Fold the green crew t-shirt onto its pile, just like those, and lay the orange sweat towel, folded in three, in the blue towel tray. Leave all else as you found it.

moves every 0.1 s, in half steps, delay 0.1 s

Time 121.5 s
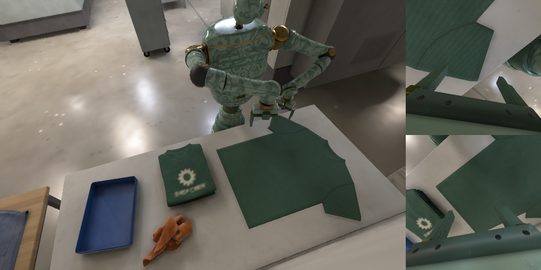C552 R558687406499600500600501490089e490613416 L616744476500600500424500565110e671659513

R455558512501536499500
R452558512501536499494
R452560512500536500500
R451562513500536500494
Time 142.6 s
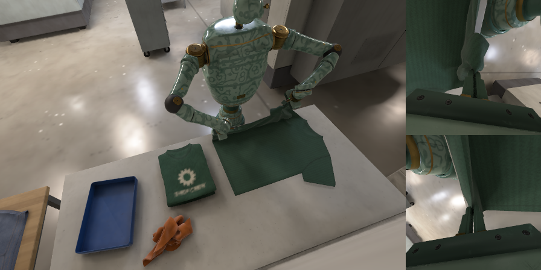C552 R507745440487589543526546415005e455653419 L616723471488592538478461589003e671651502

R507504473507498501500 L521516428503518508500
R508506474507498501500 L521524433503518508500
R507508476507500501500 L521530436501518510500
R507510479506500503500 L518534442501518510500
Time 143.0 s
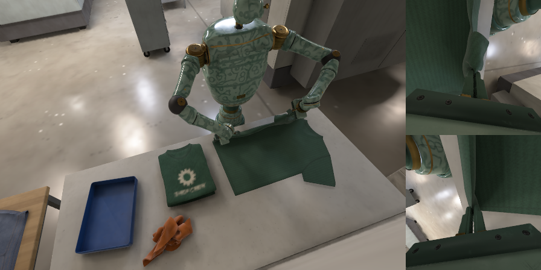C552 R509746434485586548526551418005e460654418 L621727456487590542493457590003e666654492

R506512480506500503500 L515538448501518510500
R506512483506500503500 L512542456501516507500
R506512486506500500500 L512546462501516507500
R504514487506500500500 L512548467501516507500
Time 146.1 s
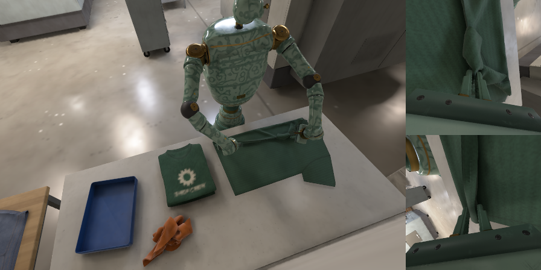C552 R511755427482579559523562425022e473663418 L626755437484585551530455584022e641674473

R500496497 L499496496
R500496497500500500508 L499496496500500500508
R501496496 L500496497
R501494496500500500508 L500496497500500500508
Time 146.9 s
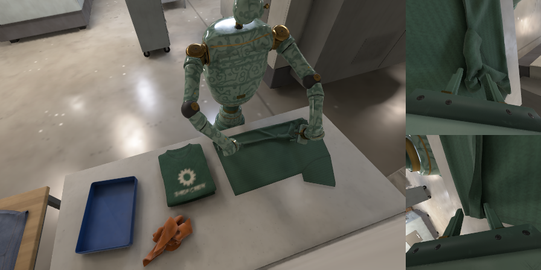C552 R511754424482579559523562425046e474662417 L626753435485585550530455584046e640673472

R510492467490500499500 L494490466493494496500
R511492466491500497500 L494490463491494494500
R511490466491500497500 L495490465491494494500
R511490466489500497500 L497488466491494494500
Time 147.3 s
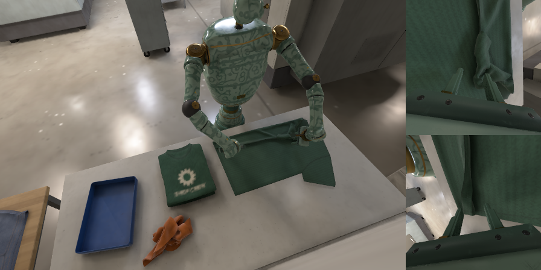C552 R514752417484583554525556421046e475660417 L625751427486588545524459588046e637671469

R510484465484500496500 L500480475489492492500e516480498
R510474462483500494500 L501472482484490490500e541472512
R512464456476500493500 L504462487482486490500
R515460450472500492500 L506456486479484490500
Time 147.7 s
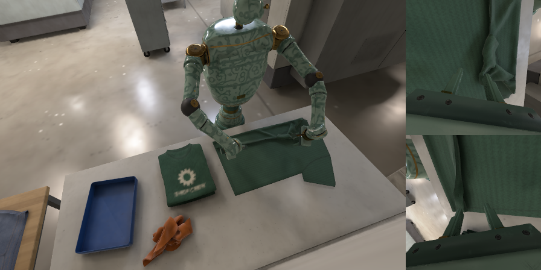C552 R516748409487589544526546415046e475656415 L625746422489593536516466593046e640668468

R517458446470500490500 L506454486477482489500
R515458445472502492500 L504456484477482489500
R514462452474500492500 L503460486482486490500
R511468460479500493500 L503466489486488492500
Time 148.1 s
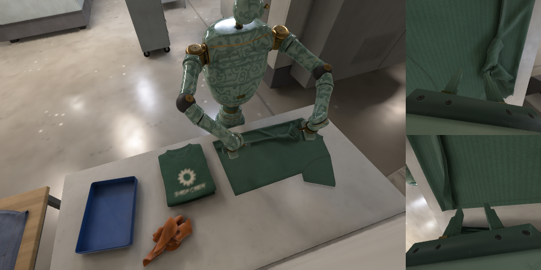C552 R520739397493597524528525407046e470649414 L626737419494598519501481598046e651661474

R507482479489500497500 L503480494
L500494500497498500500
hold
hold
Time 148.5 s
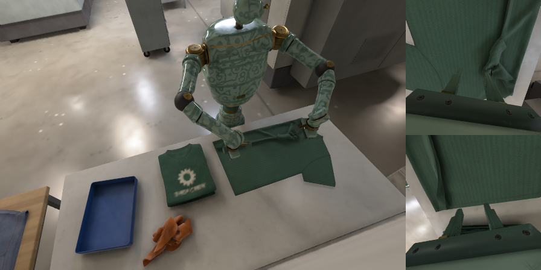C552 R521736393495598517529518406046e469646414 L627734418496599513497486599046e653658476

hold
hold
L500498500
R499500501
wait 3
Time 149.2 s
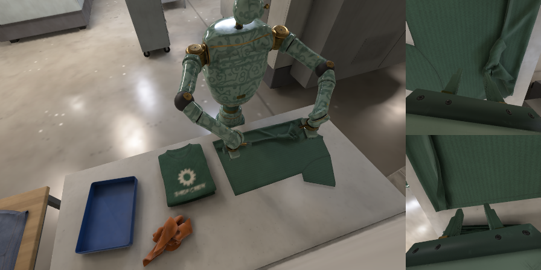C552 R521736393495598517529518406046e469646414 L627734418496599514497486599046e653658476

R493506527496500499495
R486514554493500499488
R479520572491500497500
R477524584491500497492
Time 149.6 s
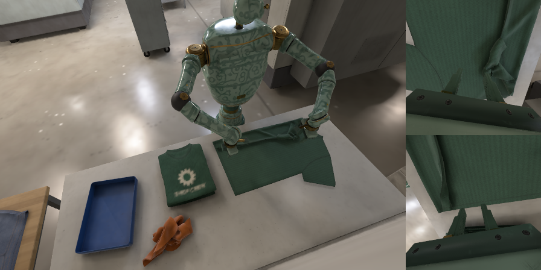C552 R519738401496599514529514405034e465646415 L627734418495599514497486599046e653658476

R474528592490500496500
R474528595489500497493
R474528598489500497500
R477526592491500497495
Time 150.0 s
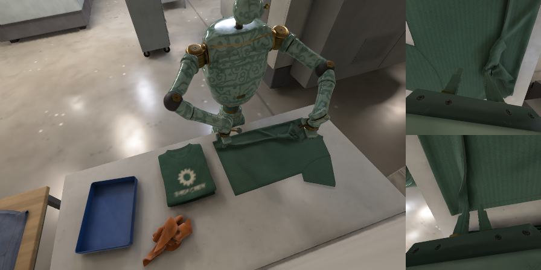C552 R513744421498600506530506405019e455648418 L627734418495599514497486599046e653658476

R479522578493502496500
R482522561494502497500e492520509
R489528537497500500500e503518503
R497536514
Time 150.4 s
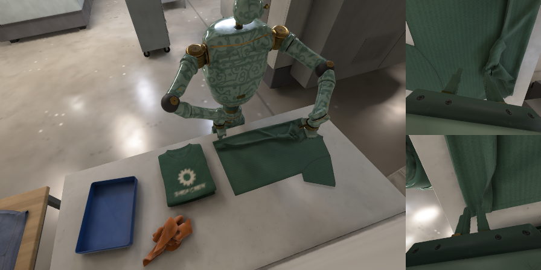C552 R509749436500600500529500404014e451653421 L627734418496599514497486599046e653658476

R501540501
R500536497
R503522489
R507510479499500499500
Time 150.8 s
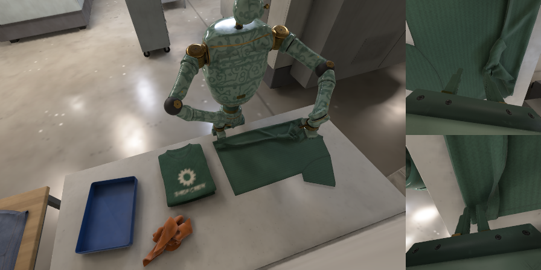C552 R509757436500600501529501404014e453658421 L627734418496599514497486599046e653658476

R508504474
R508504474
R508502474
R507500473
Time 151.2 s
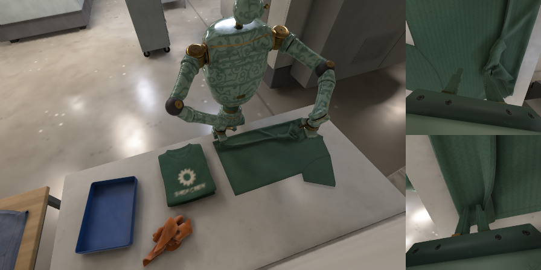C552 R511759431500600500529500404014e455659421 L627734418496599514497486599046e653658476

R508498472
R508498472
R508500472
R508500472
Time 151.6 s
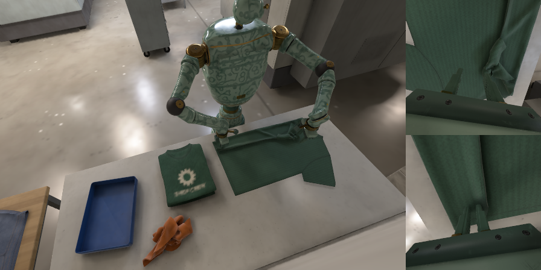C552 R512759425500600500529500404014e456658420 L627734418496599514497486599046e653658476

R508500472
R508500472
R508500472
R510498473
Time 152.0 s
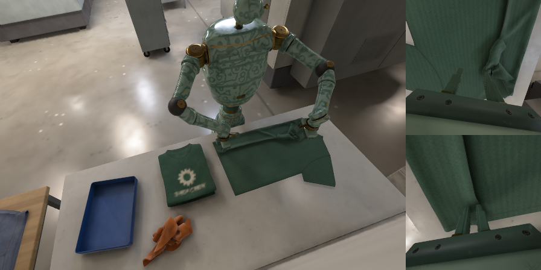C552 R514759418500600500529500404014e458658419 L627734418496599514497486599046e653658476

R510498473
R508500472
R508500472
R508498472500500500503
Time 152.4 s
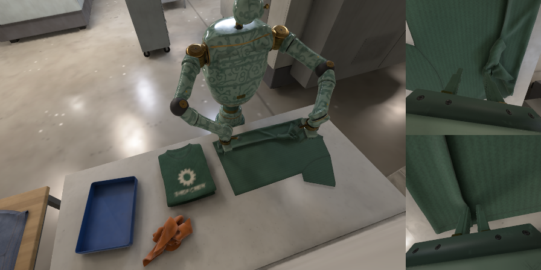C552 R516759412500600500529500404014e461657418 L627734418496599514497486599046e653658476

R510488465
R511476455497500500503
R514466440496500499500
R518460431494500497504
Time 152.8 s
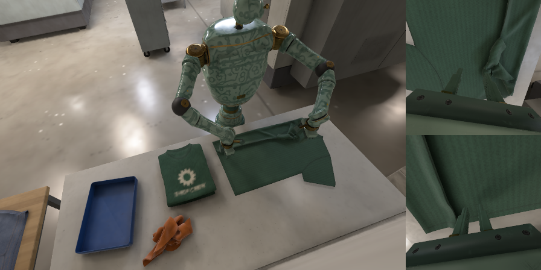C552 R519756403500600499529499404020e463656417 L627734418496599514497486599046e653658476

R521458425493500499500
R519456423493500499503
R519456423
R519460429496500499503
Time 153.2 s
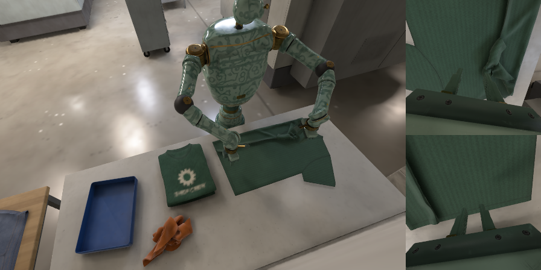C552 R523747387502600495529494405027e467652415 L627734418496599514497486599046e653658476

R516464438496500499500
R512470450496500499500
R507484473
R503494491497500500500
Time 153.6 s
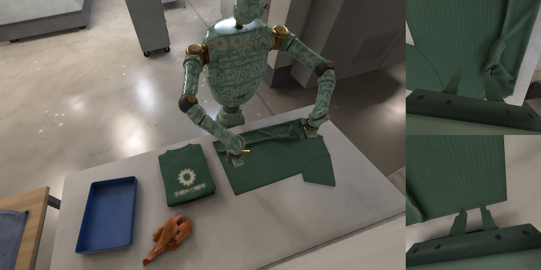C552 R527740375503600493529492405030e473649414 L627734418496599514497486599046e653658476

R500498500
hold
hold
hold
L499502507499492499500
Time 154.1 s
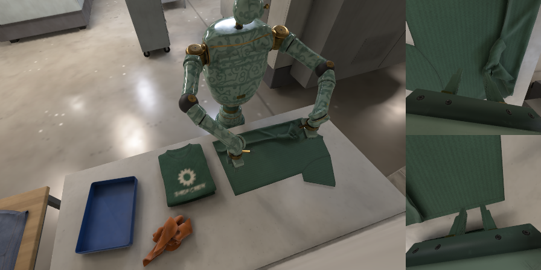C552 R527740374502600492529491405030e473649414 L627734418496599514497486599046e653658476

L497506514499484499504
L497508520499480499500
L496506521499478499500
L496508521500474497500
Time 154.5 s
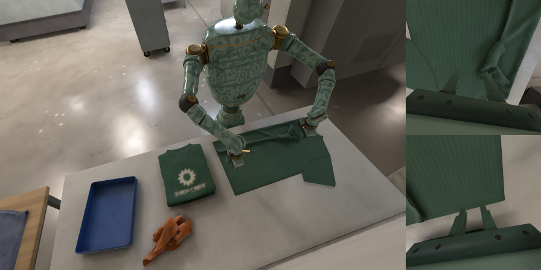C552 R527740374502600492529491405030e473649414 L626735421495599512485487598050e655659478

L495508523500472497504
L495510525497470497500
L495510528497468497503
L496512530499466499500
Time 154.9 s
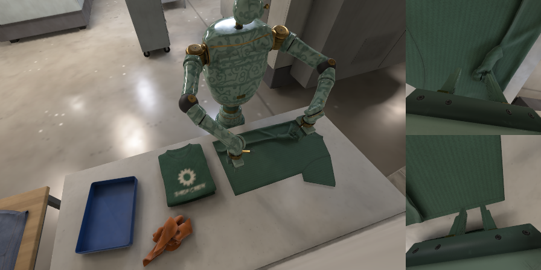C552 R527740374503600492529491405030e473649414 L625737426495599510465489593057e658659482

L495512531499466499503
L495512531499466496500
L495512531499464496503
L495512531497464497500
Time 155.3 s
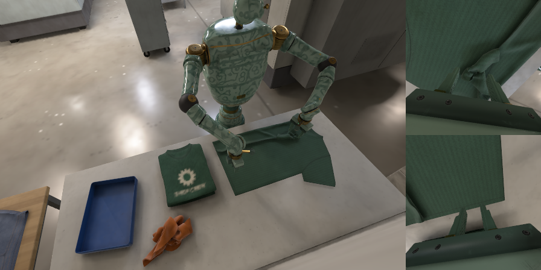C552 R527740374502600492529491405030e473649414 L624740432495600507442491581063e661659486

L495512531499464499500
L496512533500464497500
L493512533499464496505e510496515
L495512531497464497500
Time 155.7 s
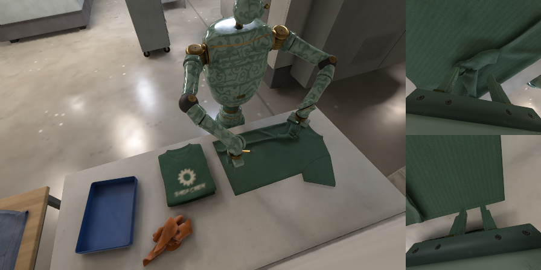C552 R527740374502600492529491405030e473649414 L623743439496600505422494562068e663660491

L495512528497464497503
L496512530499466499500
L495510528499468499500
L495510528500470497500
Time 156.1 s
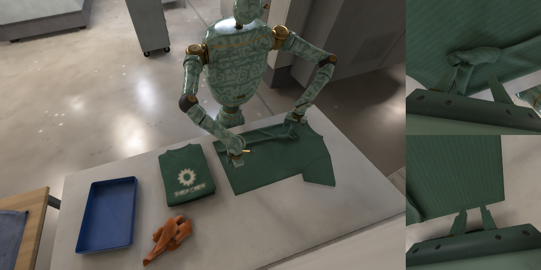C552 R527740374502600492529491405030e473649414 L622745445497600502408496539071e665660495

L496510527499472496504
L497510523497474497500
L496508521499476499500
L497506520499478499500
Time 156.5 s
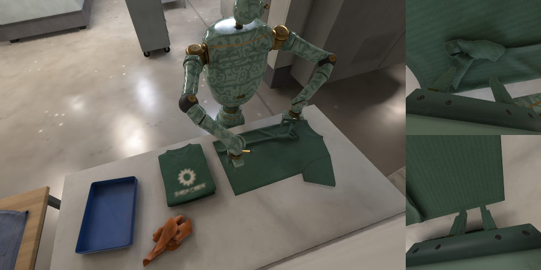C552 R527740374502600492529491405030e473649414 L621748451499600501402499520075e666661498

L499508516499482499500
L499520510500490500500
L499530504
L499536501
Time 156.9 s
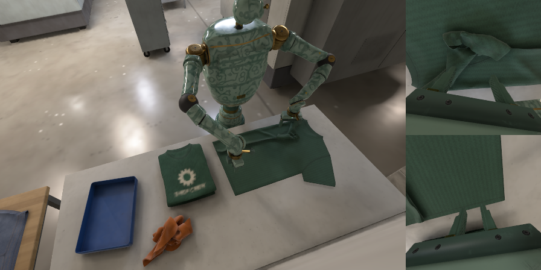C552 R527740374502600492529491405030e473649414 L621751453500600500400500509075e666662500

L499534499
L501522487
L504510476
L504504470
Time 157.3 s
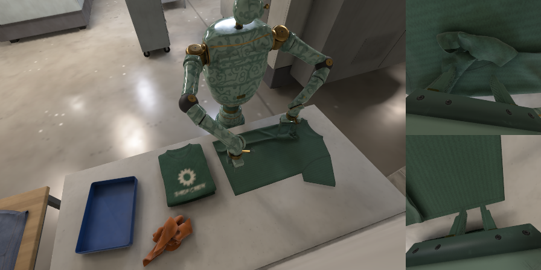C552 R527740374502600492529491405030e473649414 L621757451500600500400500509075e664666498

L504502467
L505500466
L504500465
L504500465
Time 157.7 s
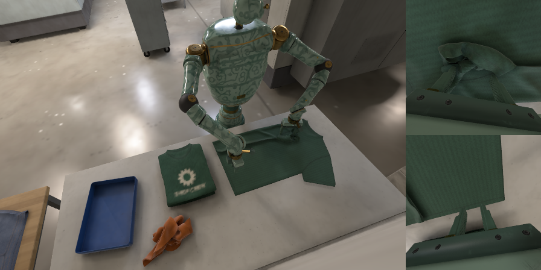C552 R527740374502600492529491405030e473649414 L622758444500600500400500509075e662667494

L504500465
L504500465
L504500465
L505500466
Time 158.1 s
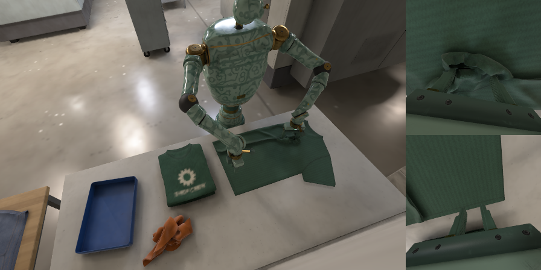C552 R527740374502600492529491405030e473649414 L623758436500600500400500509075e659668490

L504500465
L504500465
L505500463
L504500465
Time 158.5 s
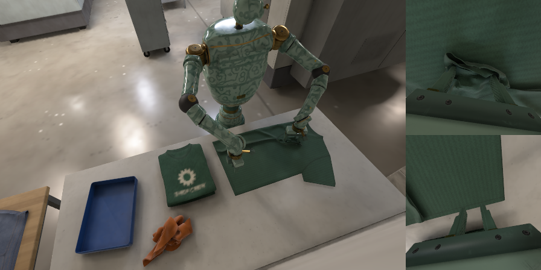C552 R527740374502600492529491405030e473649414 L624758429500600500400500509075e656669485

L504498465
L504498465
L504500467
L503500480
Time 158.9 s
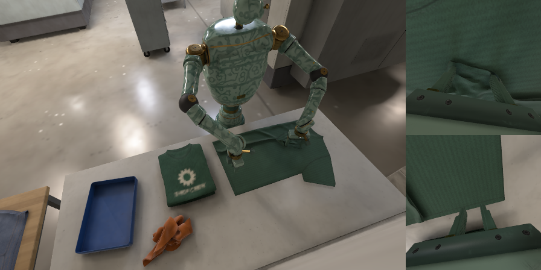C552 R527740374502600492529491405030e473649414 L625758421500600500400500509075e652669480

hold
hold
hold
hold
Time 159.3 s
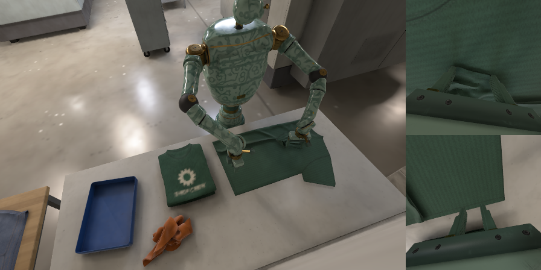C552 R527740374502600492529491405030e473649414 L625758419500600500400500509075e650670479

L503500486
L505498472500500500496
L515482476499508499500e496486487
L527464490497518497492
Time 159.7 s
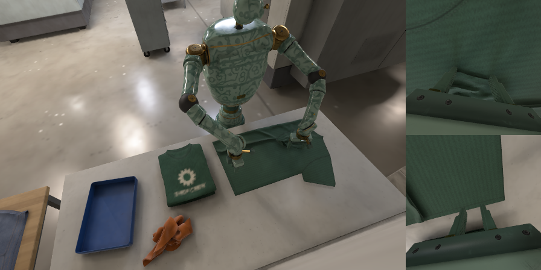C552 R527740374502600492529491405030e473649414 L626758415500600500400500510071e648670477

L538448495494526497500
L545442494494530497492
L548438491494532497500
L544440493494532497495
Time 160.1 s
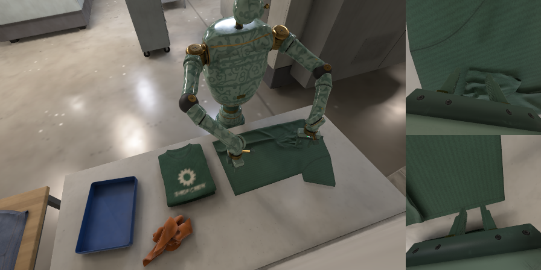C552 R527740374502600492529491405030e473649414 L635747414502600496404503529055e653664479

L540444494494528497500
L534456497494522497500
L520474497499512499500
L506492500
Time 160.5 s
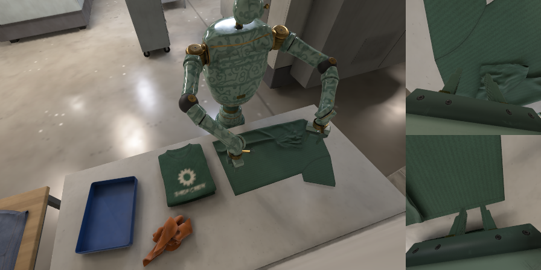C552 R527740374502600492529491405030e473649414 L643737413502600491412506547050e659658483

L500498500500500500500
hold
hold
L502504524500490500500
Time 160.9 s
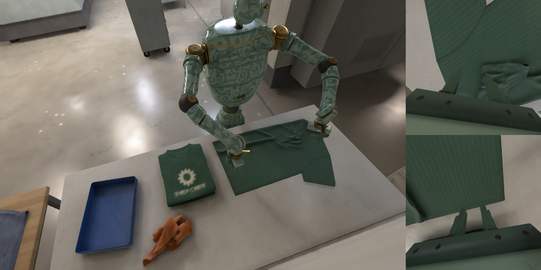C552 R527740374502600492529491405030e473649414 L643736412502600492412506547050e660658484

L503508548501482501504
L503512568503476503500
L505514578504472501505
L505514586506468503500
